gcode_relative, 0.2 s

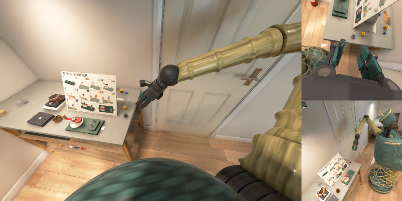R 533 -49 224, 27 51 -82, 89 -46 0, 46. Base. Camera 130 -17 635, 69 -14 -71, -20 -98 0

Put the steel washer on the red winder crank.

M100 (base) 1.0 0.0 5.4
